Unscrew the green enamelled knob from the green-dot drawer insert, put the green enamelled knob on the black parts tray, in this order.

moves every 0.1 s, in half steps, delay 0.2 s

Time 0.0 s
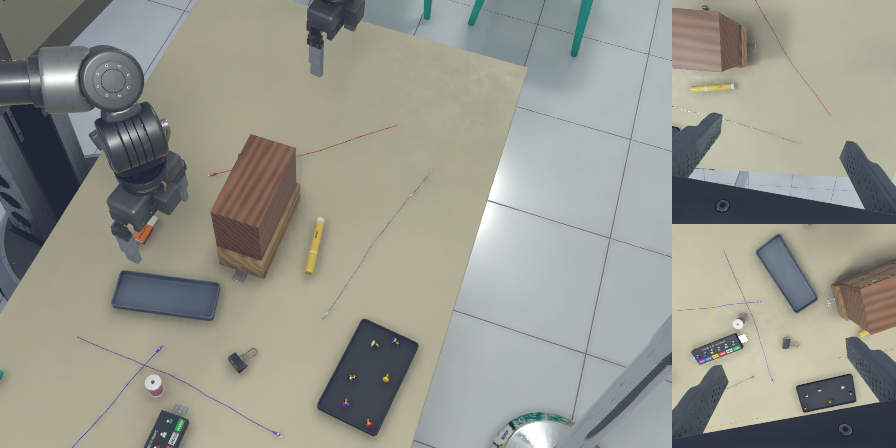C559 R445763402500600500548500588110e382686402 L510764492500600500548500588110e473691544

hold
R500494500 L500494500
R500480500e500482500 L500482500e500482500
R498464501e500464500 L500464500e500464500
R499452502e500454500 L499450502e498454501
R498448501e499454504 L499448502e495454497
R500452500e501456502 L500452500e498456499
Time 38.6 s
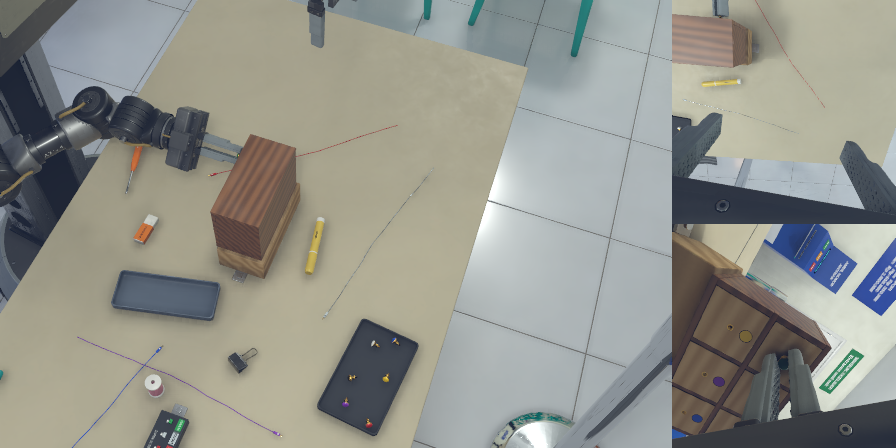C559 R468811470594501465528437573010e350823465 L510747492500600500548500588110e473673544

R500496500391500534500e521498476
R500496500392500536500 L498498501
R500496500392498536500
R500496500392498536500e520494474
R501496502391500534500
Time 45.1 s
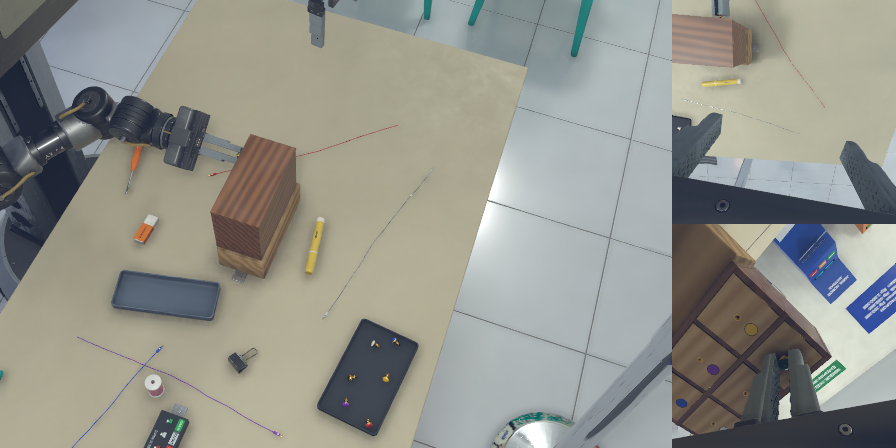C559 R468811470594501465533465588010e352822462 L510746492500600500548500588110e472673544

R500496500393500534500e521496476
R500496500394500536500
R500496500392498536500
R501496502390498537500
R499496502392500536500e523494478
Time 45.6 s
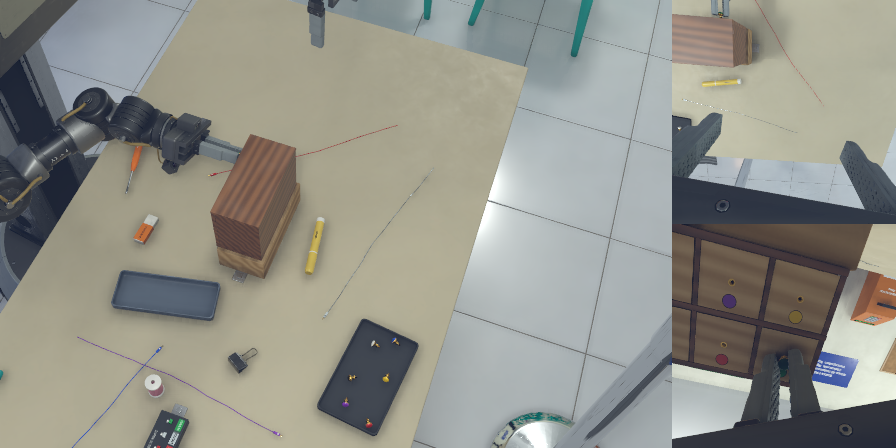C559 R468811469594501465527563573010e356821456 L510747492500600500548500588110e473673544

R499496502393500534500
R499496502392498536500e504500493
R497498503392498536500
R497498505394498536500e494502502
R497498505394498536500
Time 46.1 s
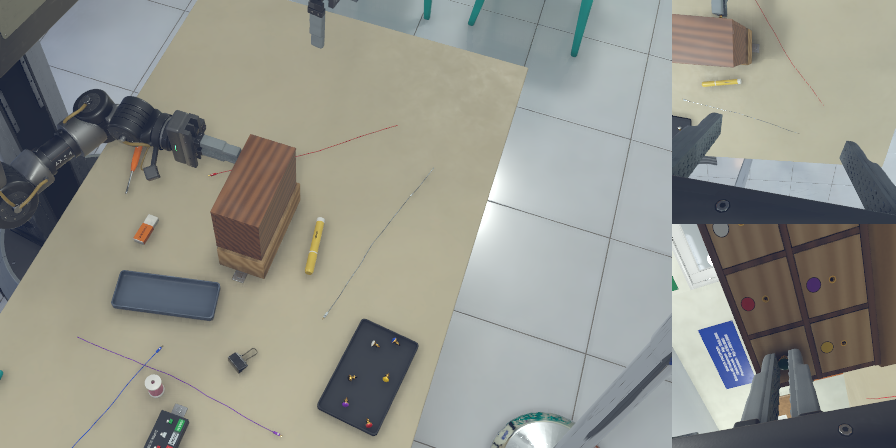C559 R468811469594500465494599485010e360821453 L510747492500600500548500588110e473674544

R495498505392498536500
R495500503392498536500
R495500503399498534500
R495500503436500523500
R495500503477500508500
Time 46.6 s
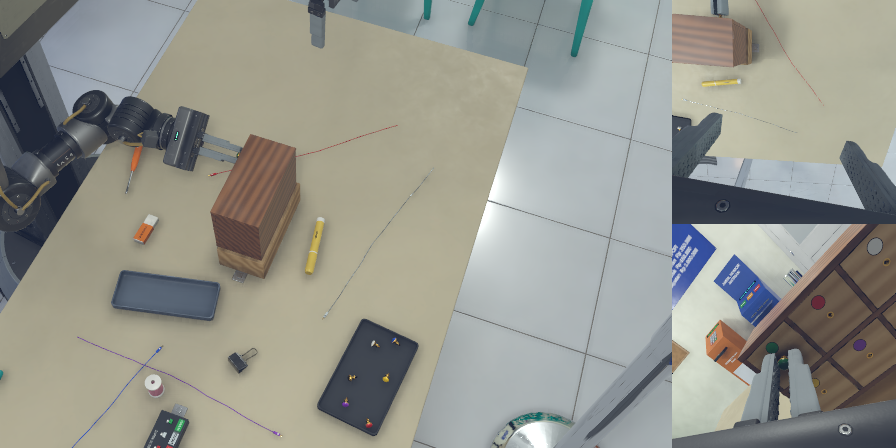C559 R468811470594500466468538413010e361820450 L510747492500600500548500588110e473674544

R495500503496500501500
hold
hold
R497500503512500497510
R501500502529500491508
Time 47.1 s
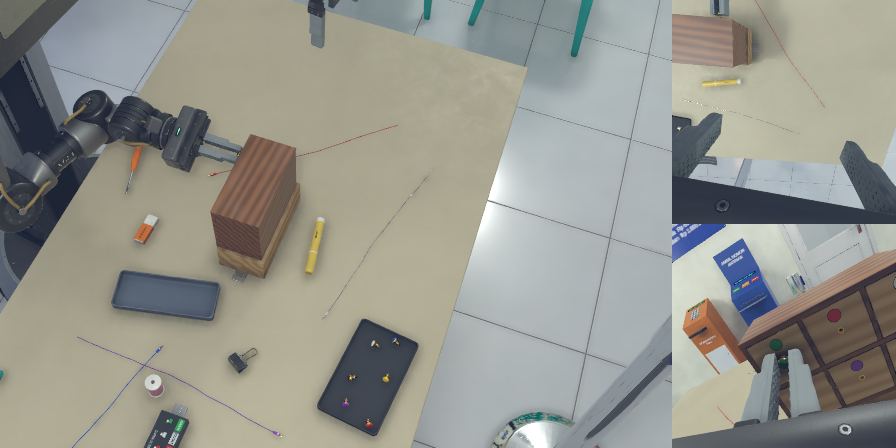C559 R468811470594500466467527410010e362820450 L510747492500600500548500588110e473674544

R501500502560500478500
R500502500589500469500
R499502498604500465500e483504513
R500500500608500464500
R500500500606500464500
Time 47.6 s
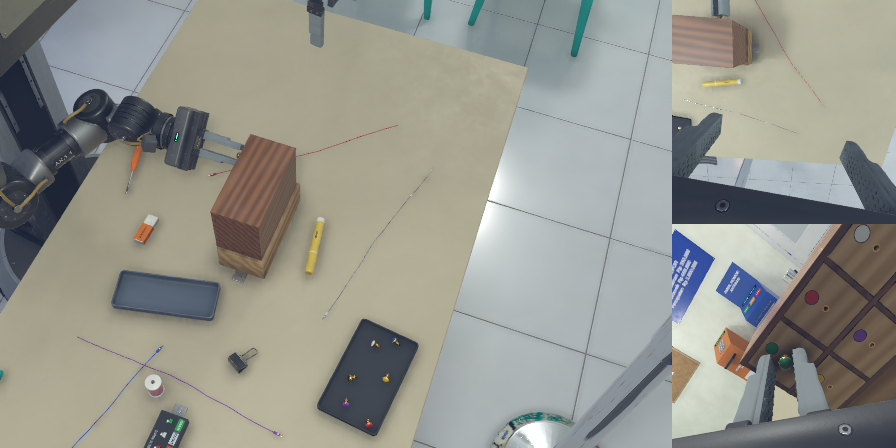C559 R468811470594500465479579443018e359821453 L510746492500600500548500588110e472673544

R498500501608500464500
R498498501608500462500e482504517
R500500500608500462500
R500502500606500464500
R500500500608500464500
